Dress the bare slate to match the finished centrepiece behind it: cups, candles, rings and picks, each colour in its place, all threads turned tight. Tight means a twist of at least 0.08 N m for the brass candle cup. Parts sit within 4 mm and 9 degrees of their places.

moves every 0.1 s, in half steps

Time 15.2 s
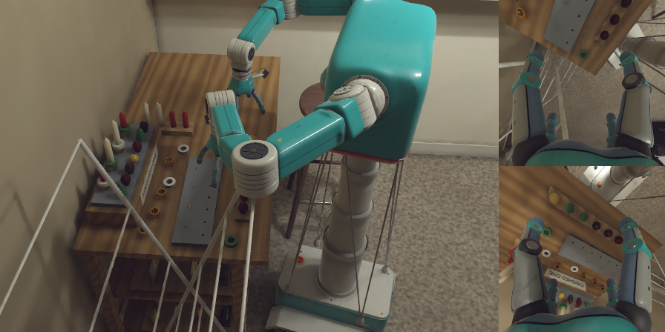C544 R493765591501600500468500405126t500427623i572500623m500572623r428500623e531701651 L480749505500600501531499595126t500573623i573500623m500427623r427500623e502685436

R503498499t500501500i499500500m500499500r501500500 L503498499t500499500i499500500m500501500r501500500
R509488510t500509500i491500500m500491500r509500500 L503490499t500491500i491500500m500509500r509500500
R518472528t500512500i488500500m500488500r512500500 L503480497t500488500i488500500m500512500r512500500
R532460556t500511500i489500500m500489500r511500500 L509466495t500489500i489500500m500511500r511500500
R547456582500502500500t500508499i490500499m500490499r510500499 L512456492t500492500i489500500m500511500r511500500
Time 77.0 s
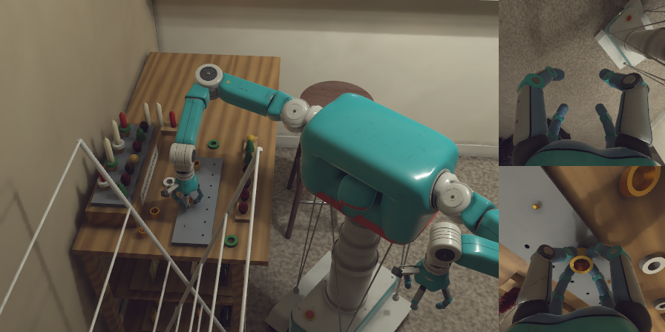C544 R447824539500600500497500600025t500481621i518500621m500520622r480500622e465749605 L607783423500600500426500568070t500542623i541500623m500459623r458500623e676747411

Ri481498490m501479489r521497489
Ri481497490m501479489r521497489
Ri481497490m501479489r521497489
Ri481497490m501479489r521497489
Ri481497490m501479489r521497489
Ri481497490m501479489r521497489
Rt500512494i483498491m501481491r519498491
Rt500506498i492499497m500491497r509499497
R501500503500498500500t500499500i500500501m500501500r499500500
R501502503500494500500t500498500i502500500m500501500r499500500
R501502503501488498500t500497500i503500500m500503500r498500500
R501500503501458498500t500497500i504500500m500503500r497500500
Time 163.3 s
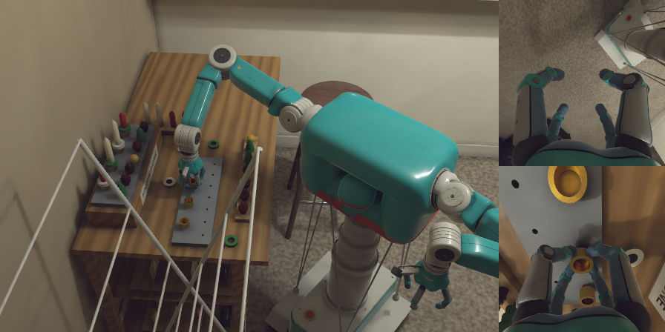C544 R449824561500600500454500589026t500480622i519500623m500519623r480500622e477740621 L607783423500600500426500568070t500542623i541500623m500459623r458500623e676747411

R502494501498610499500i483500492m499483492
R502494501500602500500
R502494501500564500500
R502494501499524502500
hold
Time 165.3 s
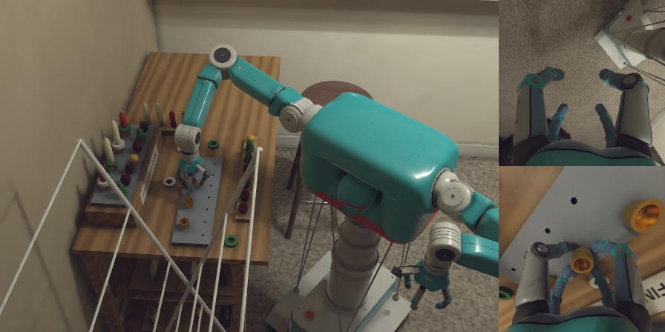C544 R449824561500600500400500494043t500471623i529500623m500528623r472500623e477740621 L607783423500600500426500568070t500542623i541500623m500459623r458500623e676747411

R501498503502390501500
R502498501502388501500
R500498500500388500500
R500496500500390500500
R502496501502390501500
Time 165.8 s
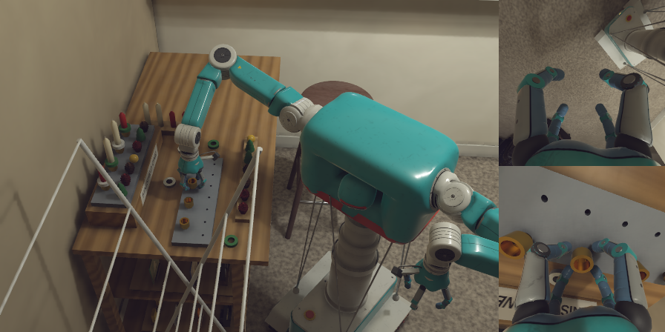C544 R449824561499600500454500411043t500471623i529500623m500528623r472500623e477740621 L607783423500600500426500568070t500542623i541500623m500459623r458500623e676747411

R502498501502390501500
R500498500500390500500
R500498500499390502500
R499498502501390503500
R501496503502390501500
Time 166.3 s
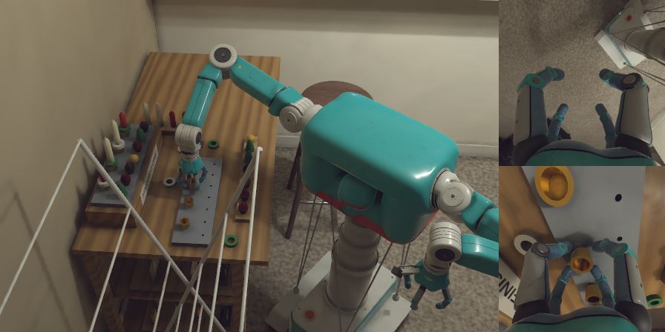C544 R449824561499600500553501415043t500471623i529500623m500528623r472500623e477740621 L607783423500600500426500568070t500542623i541500623m500459623r458500623e676747411

R502498501502388501500
R500498500502388501500
R500498500500390500500
R500496500500390500500
R502496501502390501500
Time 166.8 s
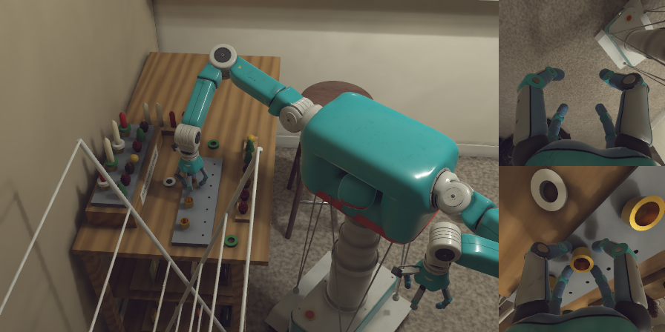C544 R449824561499600500600501503043t500471623i529500623m500528623r472500623e477740621 L607783423500600500426500568070t500542623i541500623m500459623r458500623e676747411

R502498501502390501500
R502498501500390500500
R499498502500390500500
R499498502501396503500
R502498501499434502500
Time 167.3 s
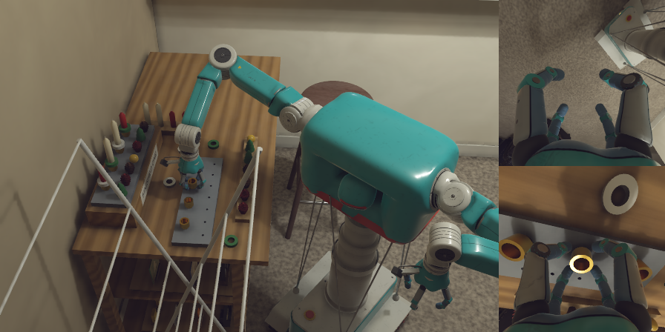C544 R449824561499600500554501584043t500471623i529500623m500528623r472500623e477740621 L607783423500600500426500568070t500542623i541500623m500459623r458500623e676747411

R502496501500476500500
hold
R500498500
Rt500504500i496500500m500496500r503500500
R500498500500502500500t500509500i492500500m500492500r508500500
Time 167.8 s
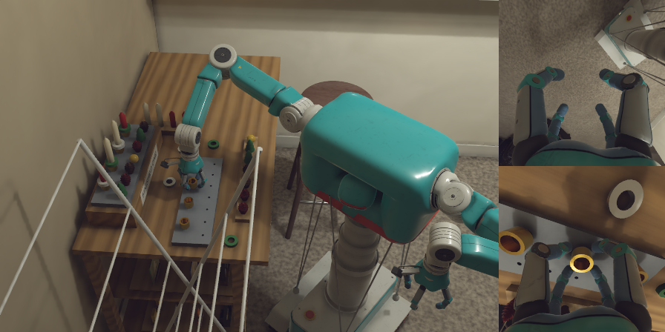C544 R449824561499600500550500586040t500473623i527500623m500527623r473500623e477740621 L607783423500600500426500568070t500542623i541500623m500459623r458500623e676747411

R500498500500504500500t500506498i490500497m500491497r509500497
R502498501500510500500t500502500i497500500m500498500r502500500
R502498501500520500500t500504501i496500501m500496501r503500501
R502496501500552500500t500502501i502500501m500503501r497500502
R500496500498586499500
